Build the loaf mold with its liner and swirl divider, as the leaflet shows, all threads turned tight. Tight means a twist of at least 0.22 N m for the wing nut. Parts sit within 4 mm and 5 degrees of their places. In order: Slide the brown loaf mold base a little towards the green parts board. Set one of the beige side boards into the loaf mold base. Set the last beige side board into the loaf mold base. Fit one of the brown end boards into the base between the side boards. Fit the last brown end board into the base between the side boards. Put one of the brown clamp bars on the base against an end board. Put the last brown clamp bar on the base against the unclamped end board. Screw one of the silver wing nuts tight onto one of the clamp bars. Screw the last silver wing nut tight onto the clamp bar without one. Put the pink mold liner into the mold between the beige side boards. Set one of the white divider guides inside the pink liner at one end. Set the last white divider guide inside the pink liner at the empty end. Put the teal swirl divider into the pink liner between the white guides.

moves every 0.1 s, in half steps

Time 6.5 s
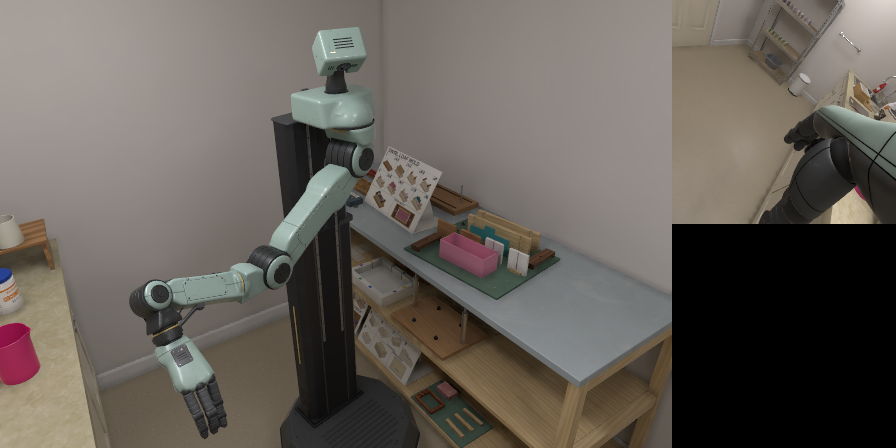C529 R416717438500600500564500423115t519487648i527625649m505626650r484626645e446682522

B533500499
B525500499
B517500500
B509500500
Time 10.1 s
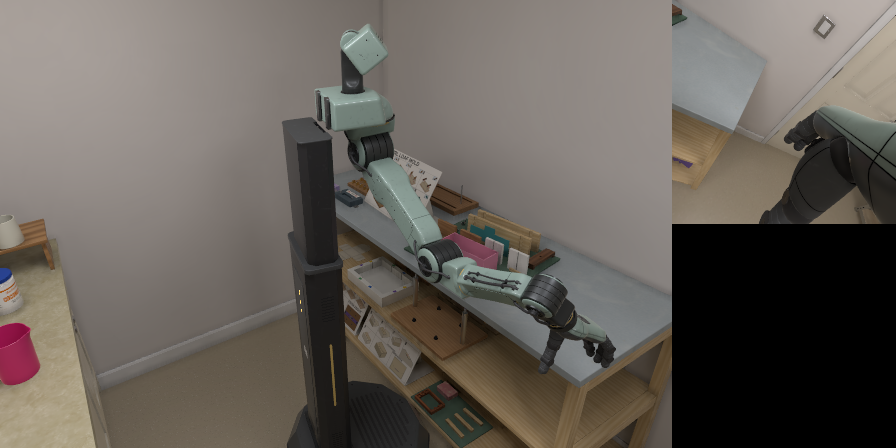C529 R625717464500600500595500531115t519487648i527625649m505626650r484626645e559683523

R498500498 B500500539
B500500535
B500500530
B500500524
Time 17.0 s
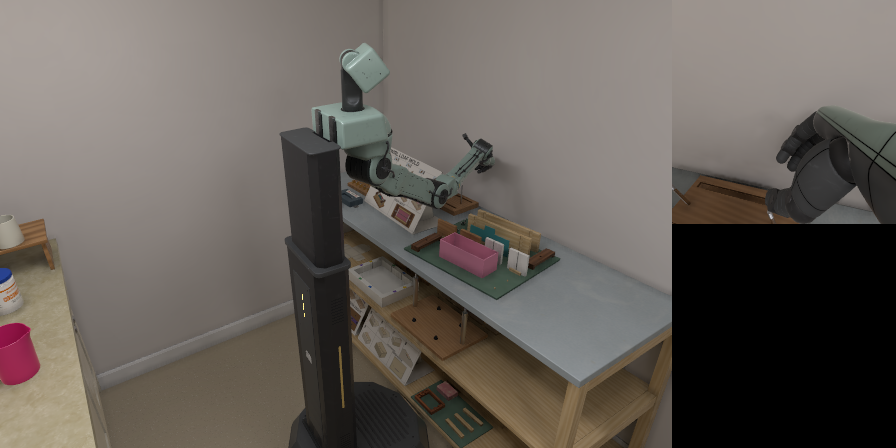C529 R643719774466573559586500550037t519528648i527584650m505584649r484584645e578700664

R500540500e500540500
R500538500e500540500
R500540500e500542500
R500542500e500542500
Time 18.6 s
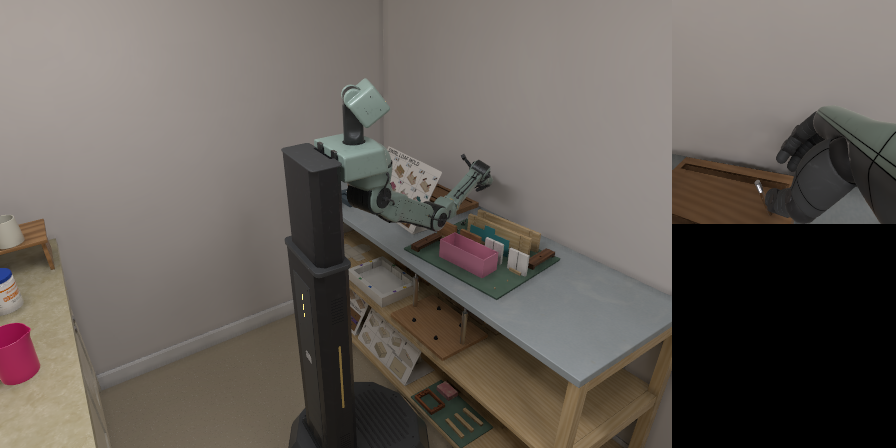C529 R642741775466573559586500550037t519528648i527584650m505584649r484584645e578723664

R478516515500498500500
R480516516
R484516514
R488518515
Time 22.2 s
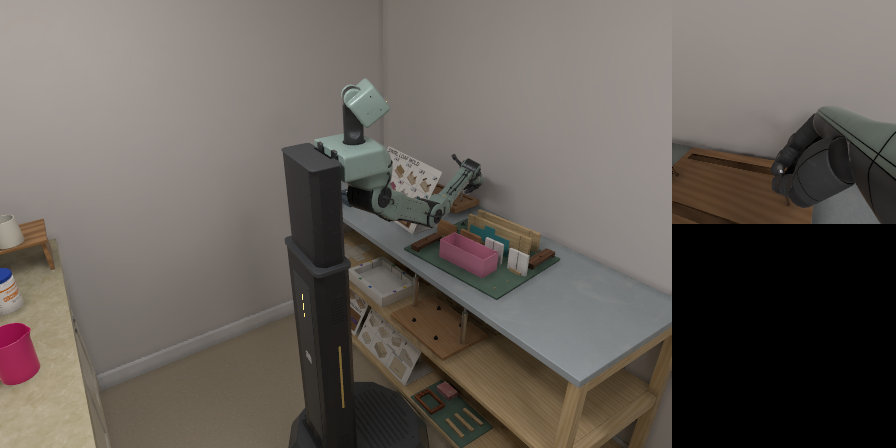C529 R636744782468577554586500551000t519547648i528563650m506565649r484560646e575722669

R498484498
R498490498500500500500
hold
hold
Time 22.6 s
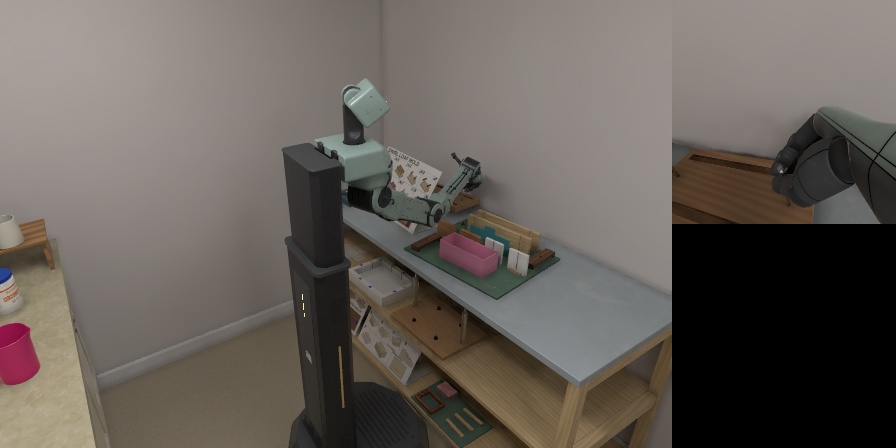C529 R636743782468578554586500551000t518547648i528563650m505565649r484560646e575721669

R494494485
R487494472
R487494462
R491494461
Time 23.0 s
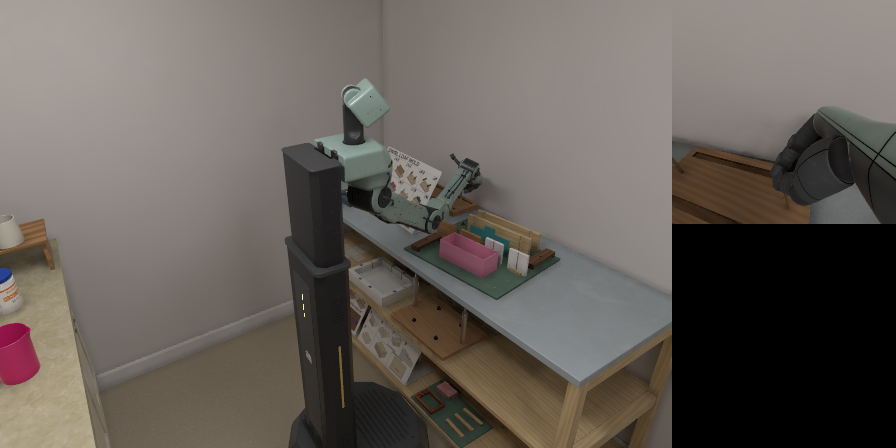C529 R634742776469578555586499550000t518552647i527558648m505567650r484560646e573727666

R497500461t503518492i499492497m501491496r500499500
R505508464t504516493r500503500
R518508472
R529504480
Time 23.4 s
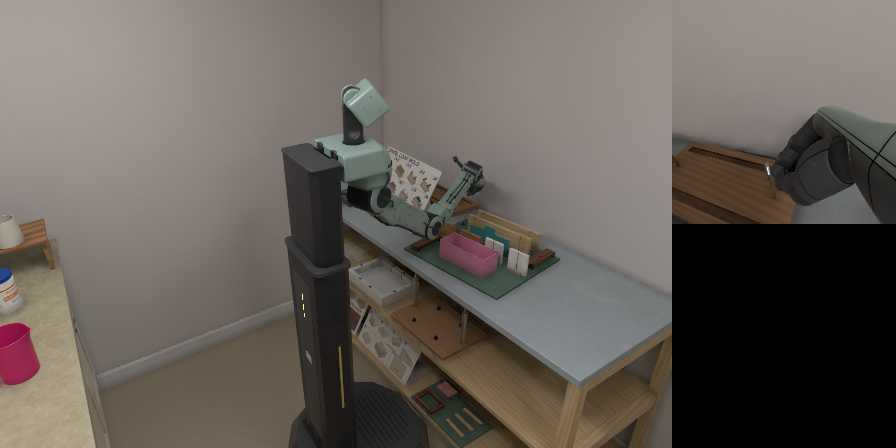C529 R636743769468578555586500551000t517552646i527560649m505562648r484562646e573731662

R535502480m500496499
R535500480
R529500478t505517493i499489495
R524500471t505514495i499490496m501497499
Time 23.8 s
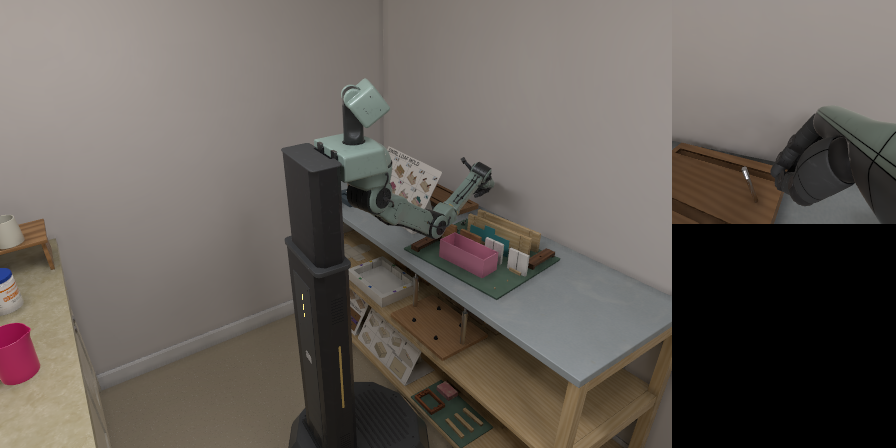C529 R643743764468578554586500551000t517552647i527560649m505562648r484562646e577729660

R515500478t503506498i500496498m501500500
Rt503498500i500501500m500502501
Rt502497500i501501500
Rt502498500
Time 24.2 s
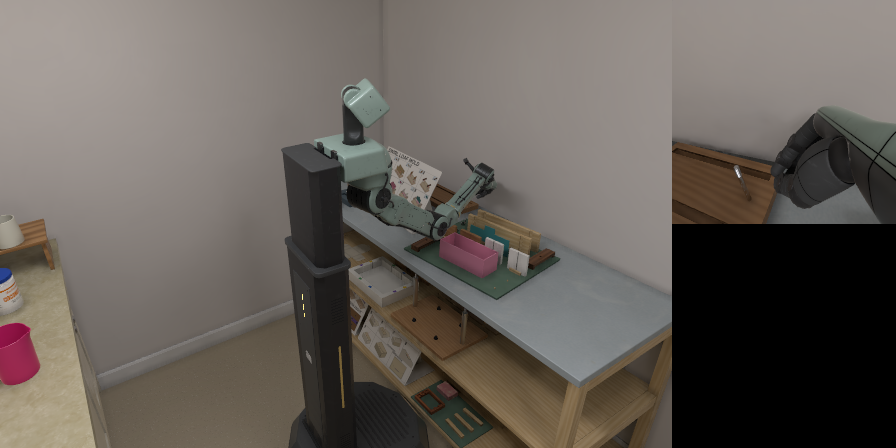C529 R644743762468578554586500551000t517548647i528561649m505563649r484562646e578729658

R498492500496496498500t502498500i500503501m500502500r500502500
R498478502491486495500t501491501i501511502m500509501r499510500
R493472505485476490500t501483501i502519501m500515500r500517500
R491476507480468483500t500482501i500519501m500515500r500519500
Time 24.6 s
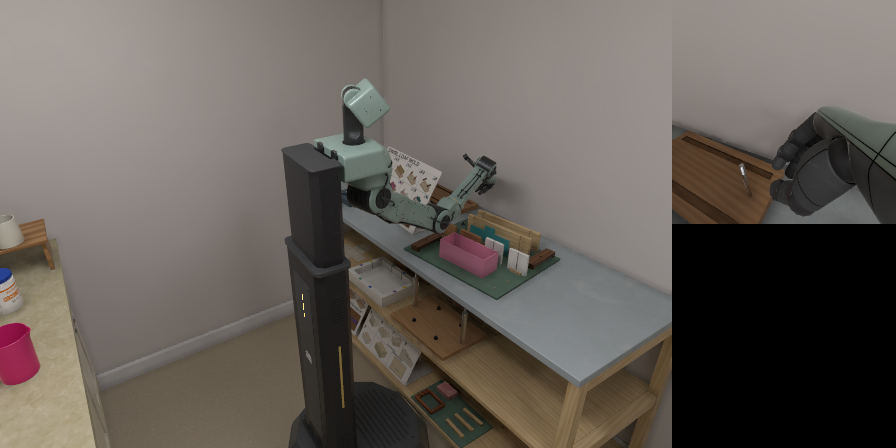C529 R643739762466584543579500562020t518536648i530575651m505575649r484576646e581724661

R487482508477462479500i499513499m500512500r501511500
R487482508479462477500t501495500r500506500
R487484506481460475500
R485486506481460473500i499500500r500501500
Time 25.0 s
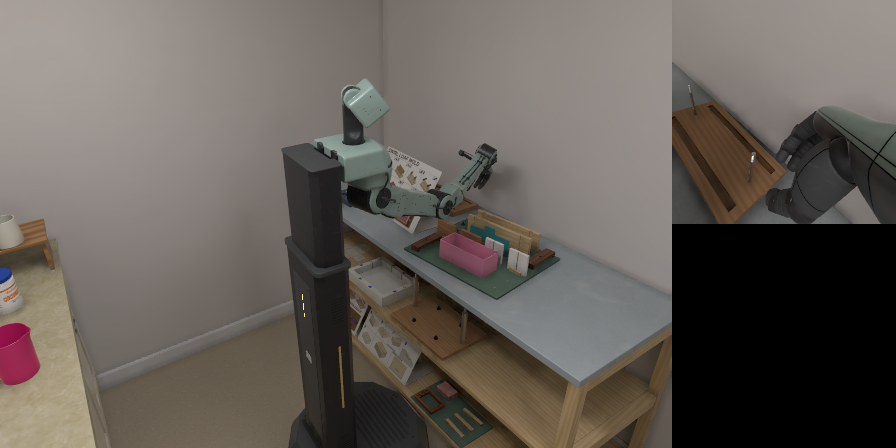C529 R641736763473594519556499583037t519528648i528584650m505584650r484584646e584712667

R483488508484460472500t500500501
R483488508487460472500
R483490506489460472500
R483490504492460471500
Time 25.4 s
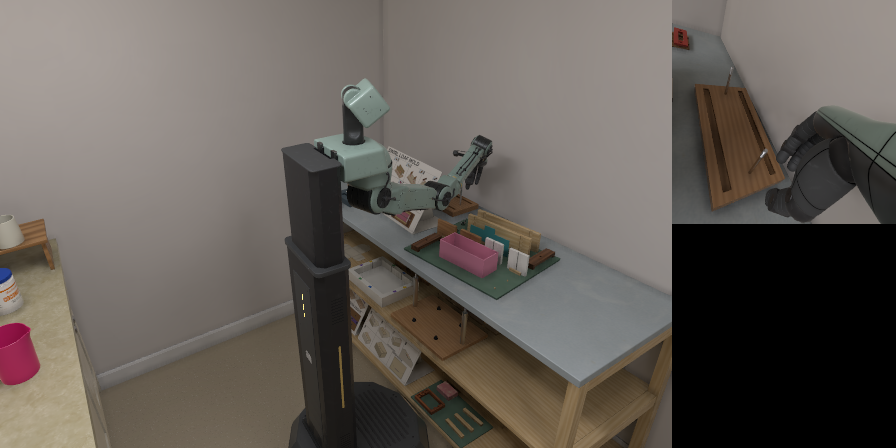C529 R638734764491600504528499596037t519528649i527584650m505584650r484585646e583705672

R481494504494460469500
R481494504496460469500
R481496504498460469500
R483498504502460470500
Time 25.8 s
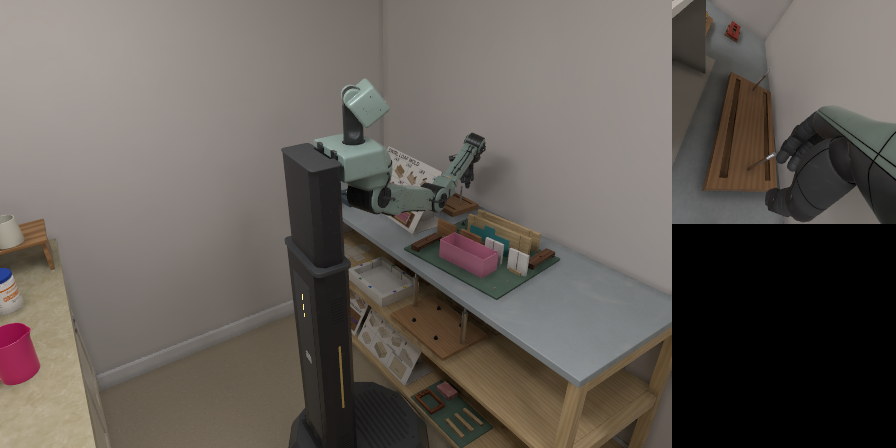C529 R635733765515599503496498600037t519528649i527584650m505584650r484585646e580708674

R483500504504460472500
R485502504506460472500
R487504506508460471500
R487510508510460471500
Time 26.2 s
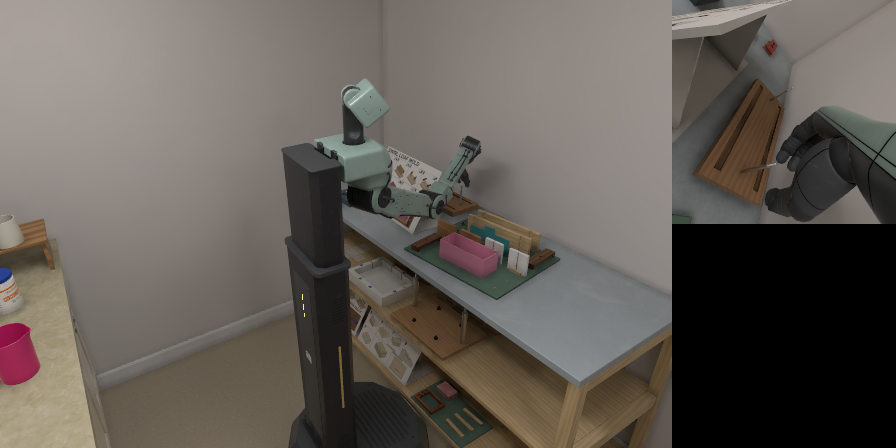C529 R632733767535592515465497594037t519528649i527584650m505584650r484585646e577714672

R485516508514462470500
R483522506516464470500
R481528506516466470500
R481532508518470470500
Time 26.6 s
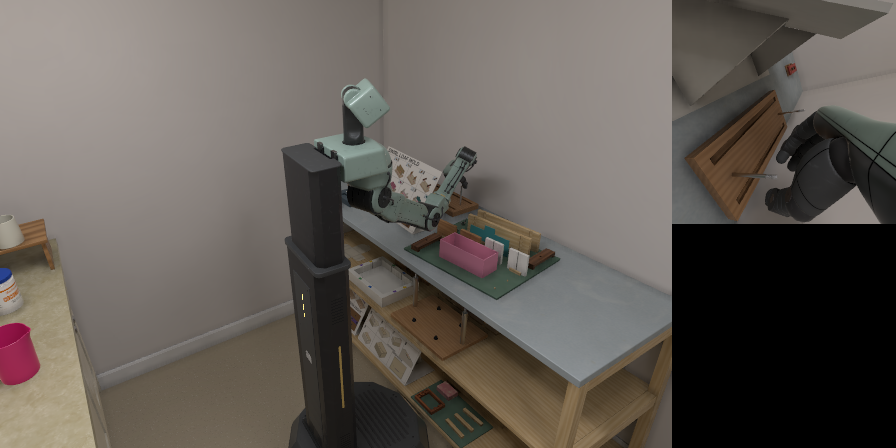C529 R629738769548579537441498580037t519528649i527584650m505584650r484585646e573725668

R485536510516476474500
R494532511512484481500
R501522508507492491500
R502512502
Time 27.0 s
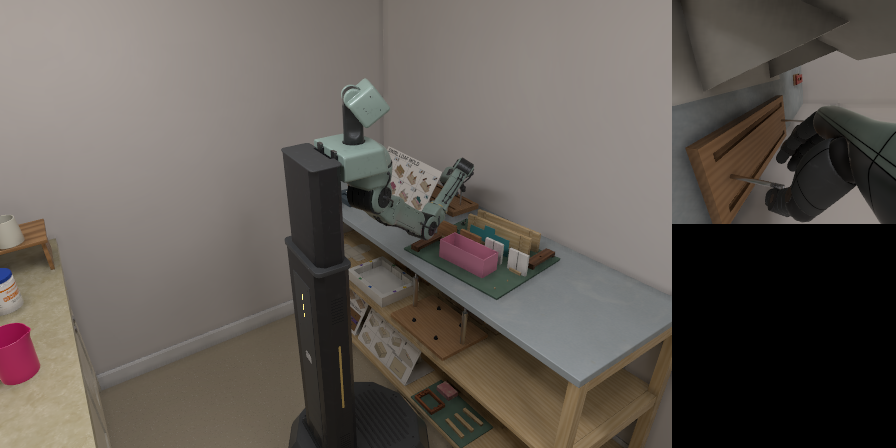C529 R628743772553570548433500574037t519528649i527584650m505584650r484585646e569732664

hold
hold
R503506506
R509514511
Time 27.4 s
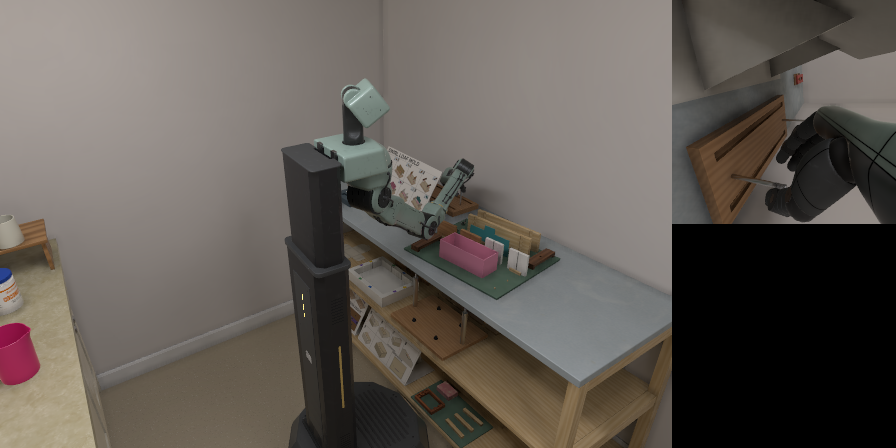C529 R629745773553570548433500574037t519528649i527584650m505584650r484585646e569732664

R510518513
R509518511
R509516511
R511514509
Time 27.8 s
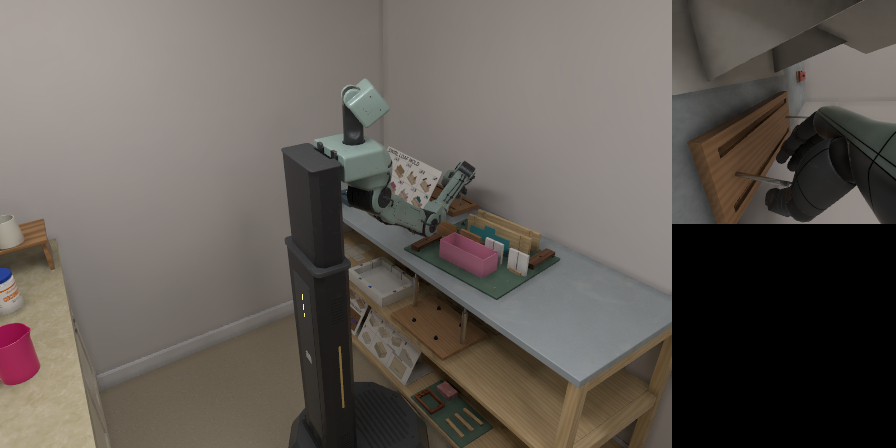C529 R631748775553570548433500574037t519528649i527584650m505584650r484585646e570730665

R511514509
R509512509
R505508505
hold
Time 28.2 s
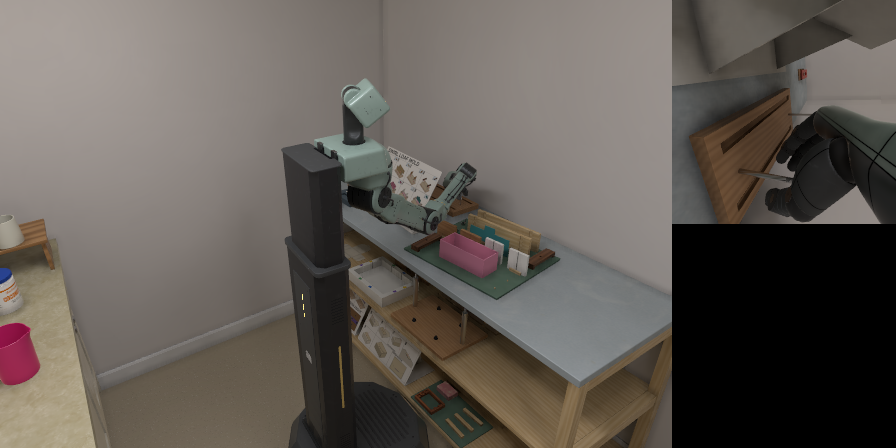C529 R633751777553570548433500574037t519528649i527584650m505584650r484585646e571728666

hold
Rt500503500i500498500m500499500r500498500
Rt500506500i500495500m500495500r500495500
Rt500506500i500495500r500495500
Rt500506500i500495500m500495500r500494500
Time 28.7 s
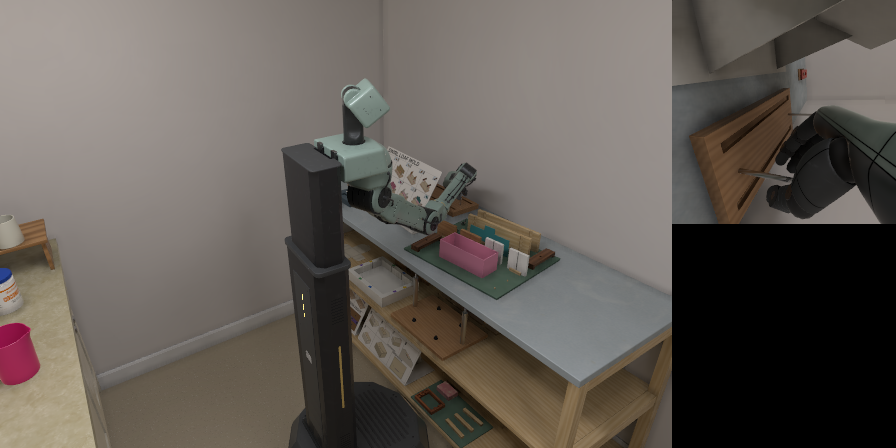C529 R633751777553570548433500574028t519533649i527580650m505580650r484580646e571728666

Rt500505500i500495500m500495500r500495500
Rt500505500i500495500m500495500r500494500
Rt500505500i500495500m500495500r500494500
Rt500505500i500495500m500495500r500494500
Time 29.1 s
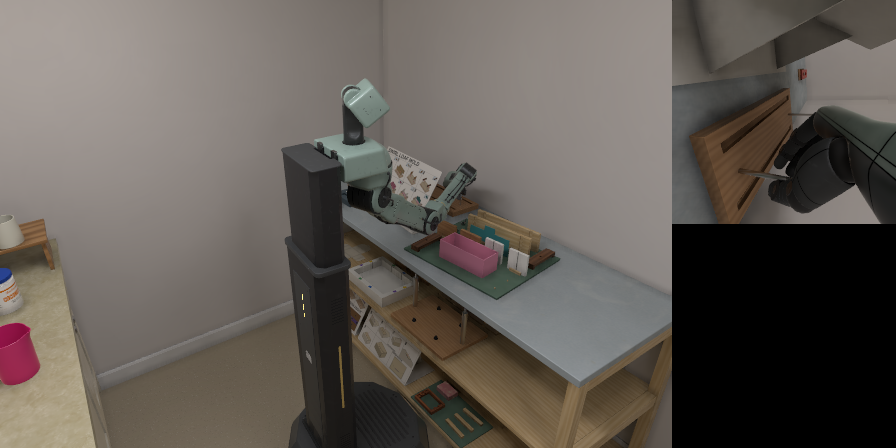C529 R633751777553570548433500574015t520539649i527574650m505574650r484573646e571728666

Rt500505500i500495500m500495500r500494500
Rt500505500i500494500m500495500r500494500
Rt500506500i500494500m500495500r500494500
Rt500501500i500494500m500495500r500495500
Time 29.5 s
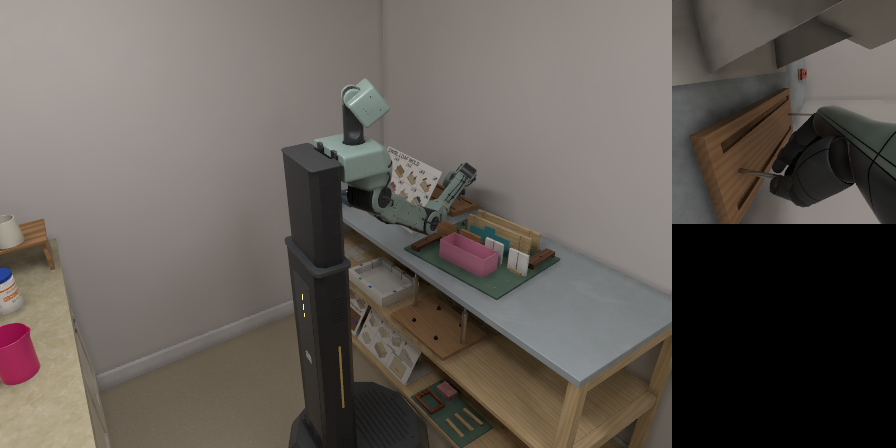C529 R633751777553570548433500574004t520544650i527567650m505568650r484565646e571728666

Rt500500499i500495500m500495500
Rt500508497i500496498m500499499r500497500
R500500500t502522493i499491496m500496498r500497500
R500492502498500498500t503533487i499486493m501494496
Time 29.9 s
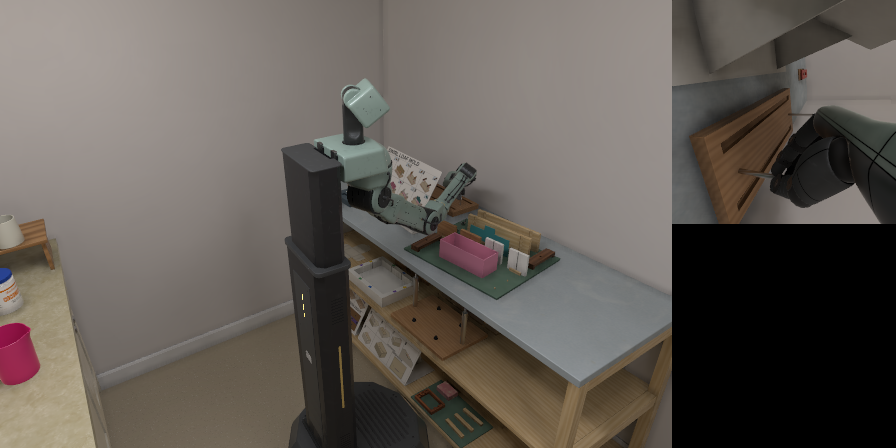C529 R633751777553570548433500574000t520546649i527562649m505566650r484561646e571728666

R497486506496498498500t504534485i499485493m501491495
R497480510494498497500t502529487i499485493m501488494
R495478509494500497500t502528486m501489494
R497478506496500498500
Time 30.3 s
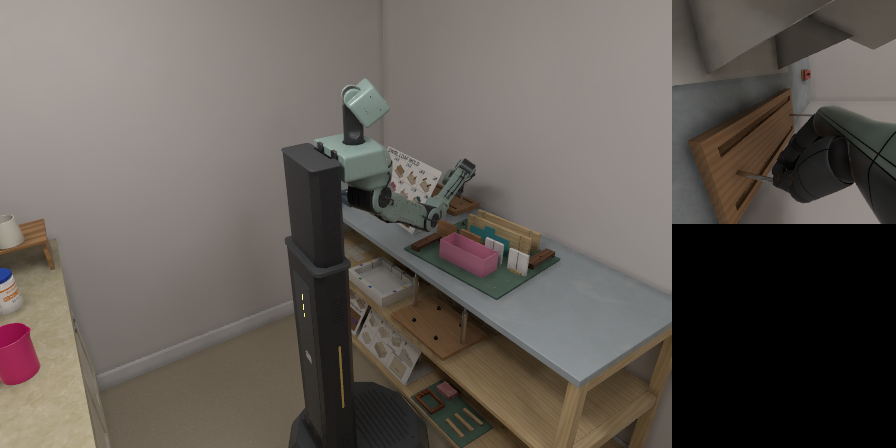C529 R632748778554571545432505573000t519552647i526562649m505564649r484560646e571725668

R497478506498500498500m500493496
R498482504498500498500
R496490503
hold
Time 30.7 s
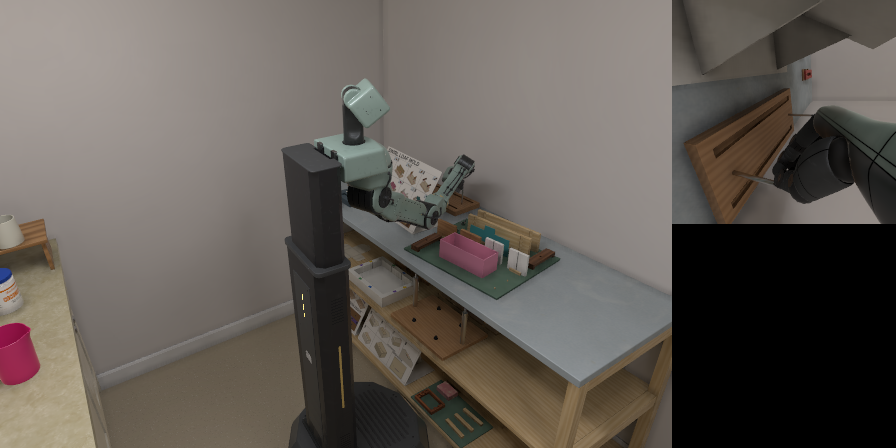C529 R632746778555571544432507573000t518553647i525563649m505562648r484560646e572724670

Rt505523490i501486494m501497499
Rt504520492i501487495m501498499
Rt503511495i501494497m500502500r500505500
Rt502494500i500507500m500510501r500509500
Rt501482501i500514500m500514501r500513500
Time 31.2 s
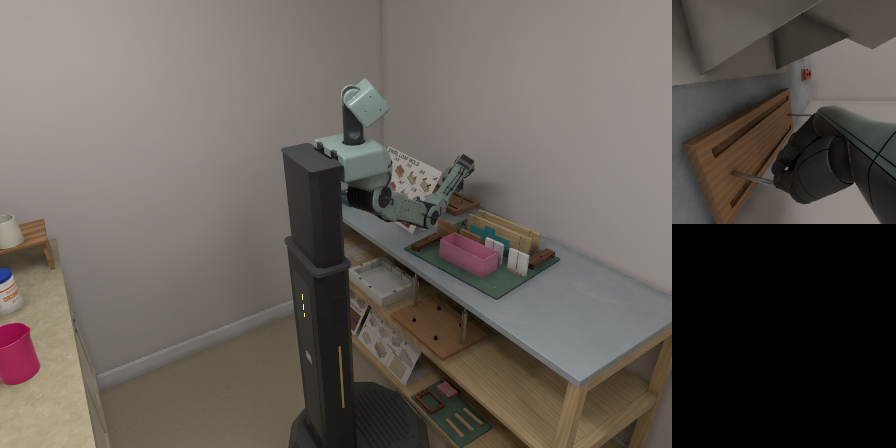C529 R632745778555571544432507573000t519552647i527565649m505565648r484564646e572724670

Rt501482502i500514501m500513502r500509499
Rm500508501r500510500
Rr500507500
hold
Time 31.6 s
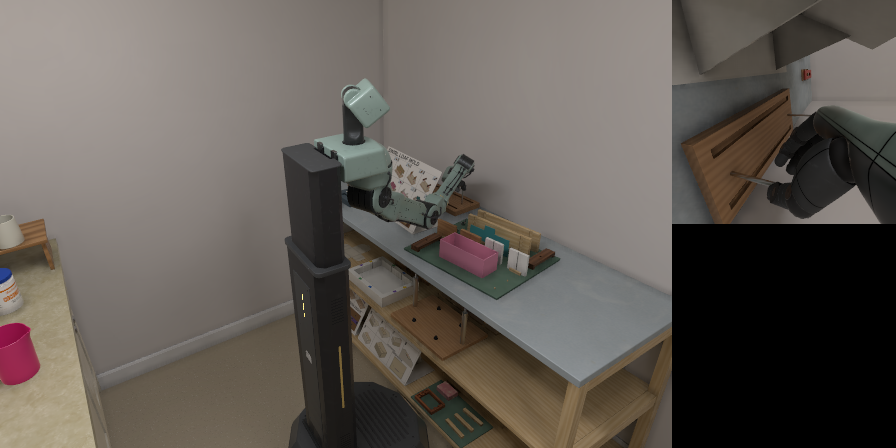C529 R632745778555571544432507573025t520534649i527578650m505579650r484577645e572723670

hold
hold
R502502500
R506508503502500500500
R511514507504500501500
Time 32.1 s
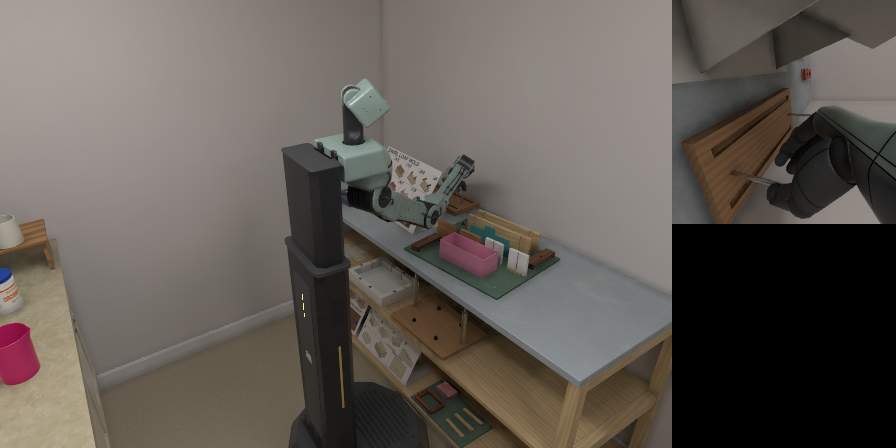C529 R632746779555571545432506573026t520534649i527579650m505579650r484579645e572723670

R515518510504500502500
R517516510504500502500
R517516510506500503500
R515516510
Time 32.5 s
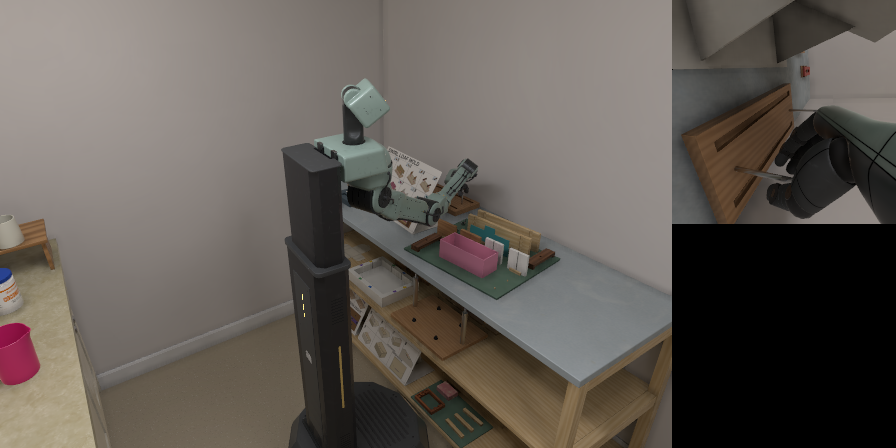C529 R636750781553571547432502574026t520534649i527579650m505579650r484579645e574721670

R515516508504500501500
R513514506504500501500
R508508503
R502500502502500500500
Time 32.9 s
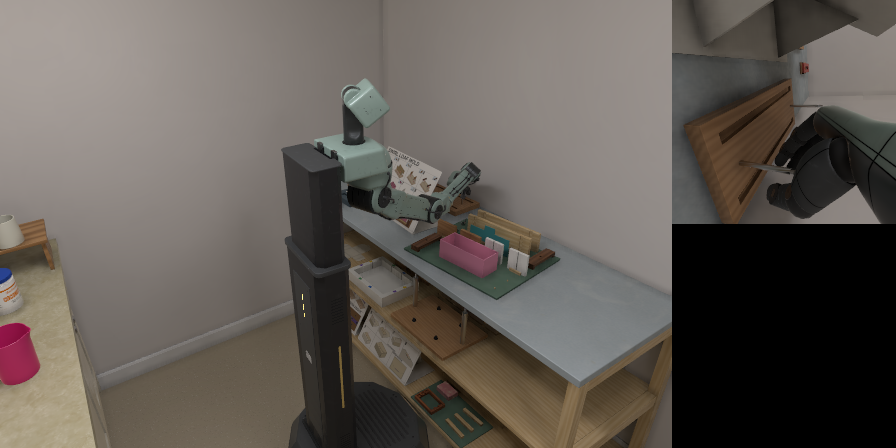C529 R639753783553570548432500574026t520534649i527579650m505579650r484579645e576718671

R498498500
Rt500503500i500497500m500499500r500498500
Rt500506500i500494500m500495500r500495500
Ri500494500r500495500
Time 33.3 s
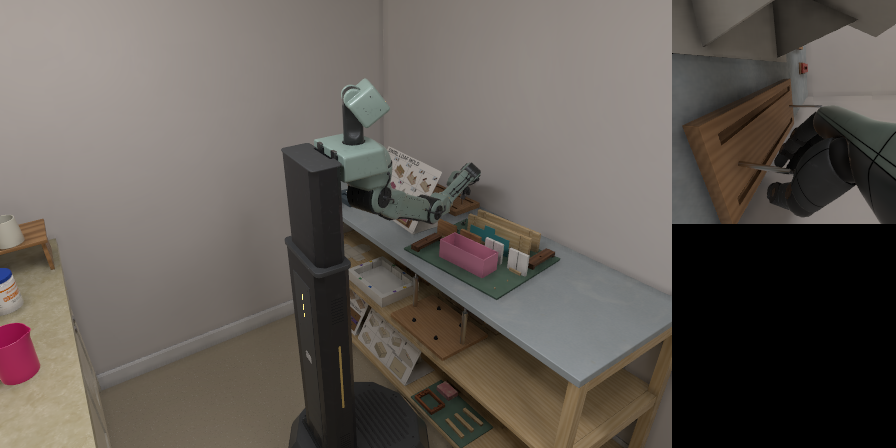C529 R638753783553570549432500574021t520537649i527576650m505577650r484577645e575719670

Rt499505500i500494500m500495500r500495500
R500500500t499504500i500494500m500495500r500495500
Rt500504500i500493500m500495500r500495500
Rt500505500i500493500m500495500r500495500
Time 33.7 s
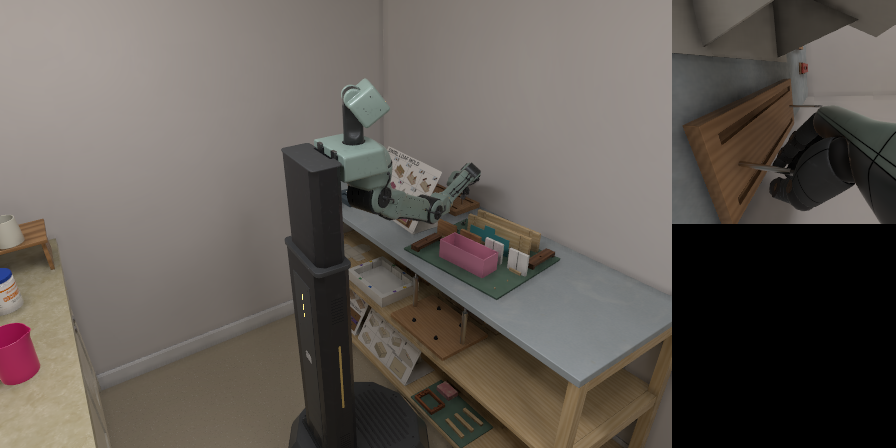C529 R638753783553570549432500574008t519542649i527568651m505571650r484570646e575718670

Rt500505500i500494499m500495500r500495500
Rt500505500m500495500r500495500
Rt500505500m500495500r500495500
Rt500503499i500498500m500499500
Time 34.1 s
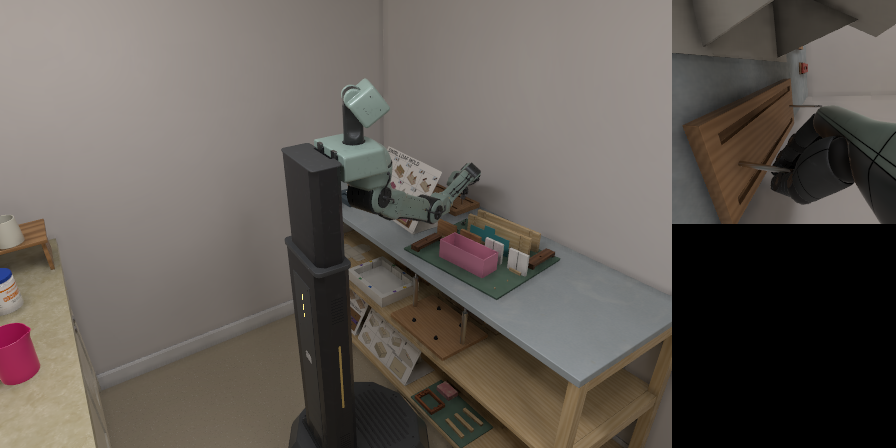C529 R638753783553570549432500574000t519548649i528563650m505564650r484564646e575718670

R497500494t501511496i499493498m500497499
R494500487t501513495i499491497m500497498
R494500483t501511497i499491497r500496500
R495500479t503518493i499485495m500496498
